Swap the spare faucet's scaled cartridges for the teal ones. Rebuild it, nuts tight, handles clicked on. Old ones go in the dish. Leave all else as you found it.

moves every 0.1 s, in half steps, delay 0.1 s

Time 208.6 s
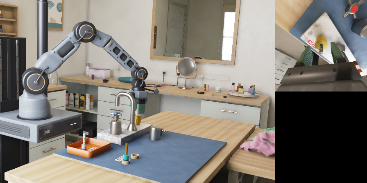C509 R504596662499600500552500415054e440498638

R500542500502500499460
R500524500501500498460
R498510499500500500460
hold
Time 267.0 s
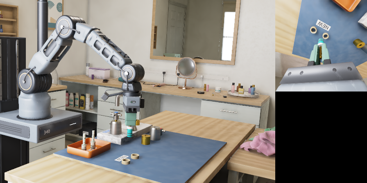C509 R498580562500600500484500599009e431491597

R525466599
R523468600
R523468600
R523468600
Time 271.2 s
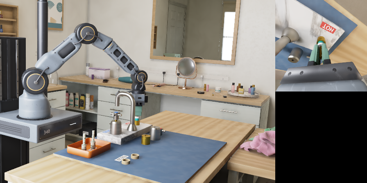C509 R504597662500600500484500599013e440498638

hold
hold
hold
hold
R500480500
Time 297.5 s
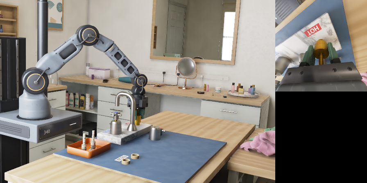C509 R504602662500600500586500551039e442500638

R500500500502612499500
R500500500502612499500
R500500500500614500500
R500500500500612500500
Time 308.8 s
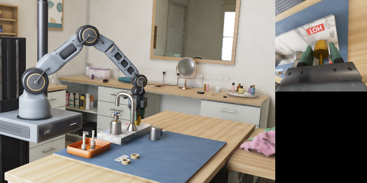C509 R504602662500600500546500589048e442500638

R500500500498412501460
R500500500500446500460
R500500500500486500460
R500500500500536500460
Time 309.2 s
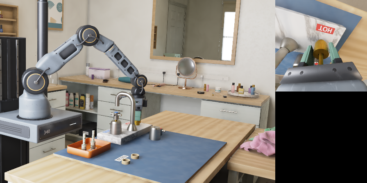C509 R504602662500600500506500600039e442500638

R500500500500576500490
R500500500500594500490
R500500500500596500490
R500500500500596500500
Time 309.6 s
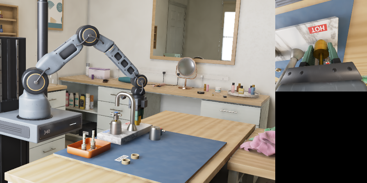C509 R504602662500600500563500577039e442500639

R500500500502590499500
R500498500502558499500
hold
hold
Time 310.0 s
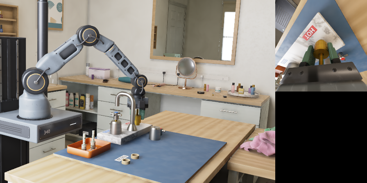C509 R504602662500600500590500544038e442500638

hold
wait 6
R500496500500542500500
R500496500500576500500
R500496500499570498500
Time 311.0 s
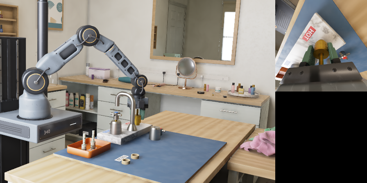C509 R504602662500600500598500522040e442500639

R500496500500532500490
R500496500500514500490
R500496500499508498490
hold
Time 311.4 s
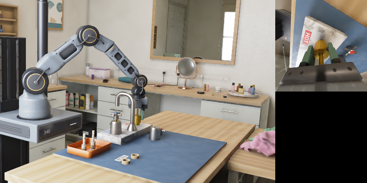C509 R504602662500600500600500509039e442500639

hold
hold
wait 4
R500494500502528499500
R500494500502556499500
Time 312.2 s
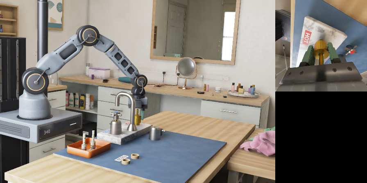C509 R504602662499600500600501503039e442500638

R500494500499570498500
R500494500499566498500
R501494502499546498500
hold
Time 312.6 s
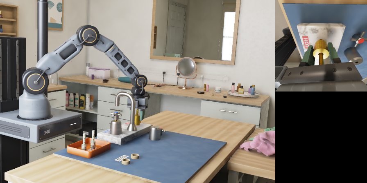C509 R504602662499600500593500464040e442500638

hold
hold
R500494500501504498515
hold
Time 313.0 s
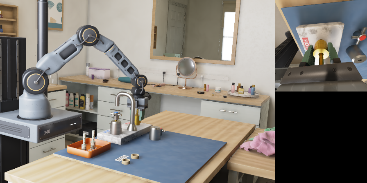C509 R504602662500600500592500461039e442500638

hold
hold
R498500501498500501500
hold
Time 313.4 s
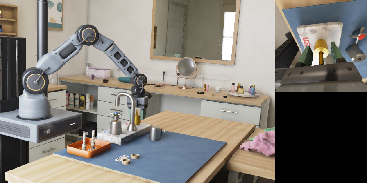C509 R504601662500600500592500460054e442500638

hold
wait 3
R499502498
R499504498
hold
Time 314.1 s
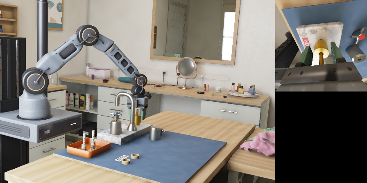C509 R504602662500600500592500460054e442500638

hold
hold
R500484500
R500464500
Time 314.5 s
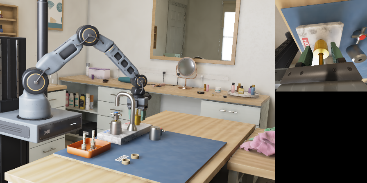C509 R504601662500600500592500460054e441500638

R500440500
R500422500500502500500
R501416498500508500500
R505416494500516500514
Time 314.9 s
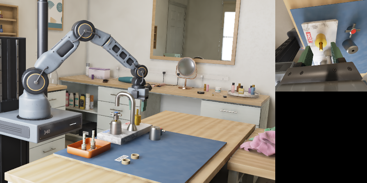C509 R504586662500600500591500458054e436494636

R511422486500520500500
R516432477501522502500
R526468459501520502500
R536504446500520500500
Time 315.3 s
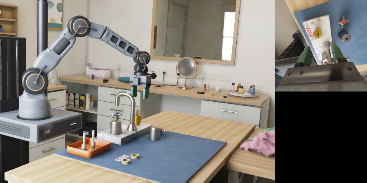C509 R507572657500600500583500445066e433491633

R543538440500524500500
R543560440500526500500
R542570438500528500500
R540570438499528498500
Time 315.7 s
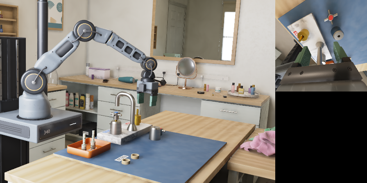C509 R517583644499600500571501430068e442498629

R540568438499528498500
R538564443500526500500
R529550456500518500500
R519534472499512498500
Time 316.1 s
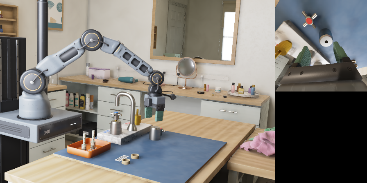C509 R525597632499600501557501418068e451507624

R509516487
R503504495
R500498500500500500500
hold
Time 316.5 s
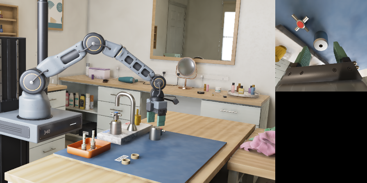C509 R526599630500600500555500416068e452509623

R500500500
hold
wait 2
R500520500
R500540500
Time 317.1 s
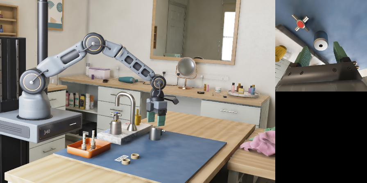C509 R526599630500600500555500416068e453509623

R500550500
R500544500500500500460
R498528501500500500460
R500510500500500500460
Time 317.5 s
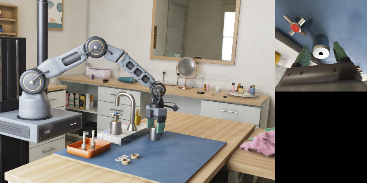C509 R526609630500600500555500416068e455514624

R500502500
hold
R500500500500500500460
R500500500500500500460
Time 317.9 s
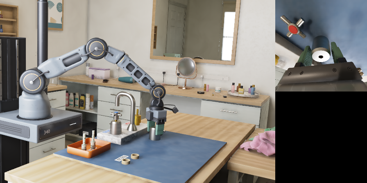C509 R526610630500600500555500416052e455514624

R500500500500500500490
R500500500500500500490
R500500500500500500490
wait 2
R497484503
R493464510
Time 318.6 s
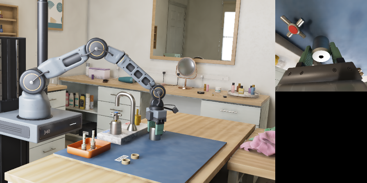C509 R526609630500600500555500416051e455513624

R481442528
R469430544
R462426555
R459424560
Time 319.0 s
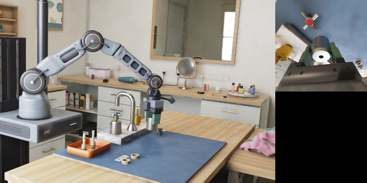C509 R520595639500600500555500416051e447503627

R460426562
R458426562
R457428560
R459432560
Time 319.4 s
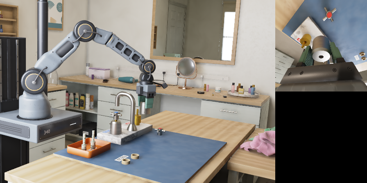C509 R511579652500600500555500416051e437494632

R464452554
R471478544
R481506528
R491522513
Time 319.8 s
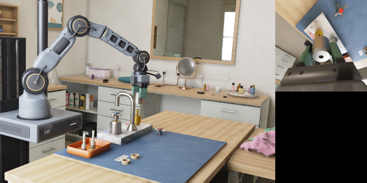C509 R504574662500600500555500416051e432490634

R497520505
hold
hold
hold
R499516498
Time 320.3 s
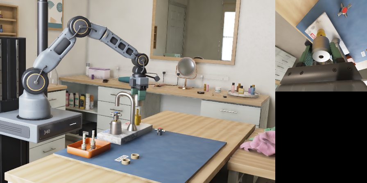C509 R504576662500600500555500416051e432491635

R499534498
R500552500
R500560500
R500560500
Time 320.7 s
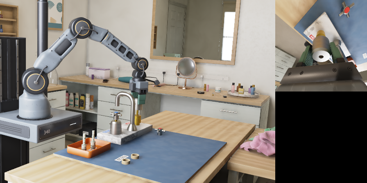C509 R504585662500600500555500416051e436494636

R500552500
R500546500
R500544500
R500540500
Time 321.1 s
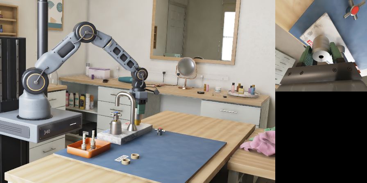C509 R504596662500600500555500416051e440498638

R499532498
R500518500
hold
hold
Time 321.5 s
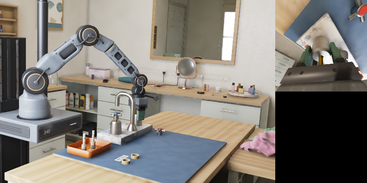C509 R504602662500600500555500416051e442500638

R500502500500500500517
hold
hold
hold
hold
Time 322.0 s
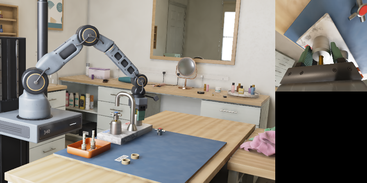C509 R504602662500600500555500416063e442500638

hold
hold
hold
R500482500
R500462500
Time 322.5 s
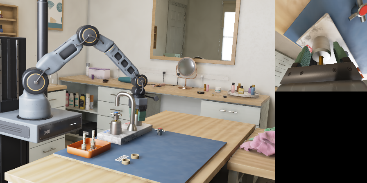C509 R504601662500600500555500416068e441500638

R500440500
R502430499500498500463
R507440496500490500500
R514460492500480500500
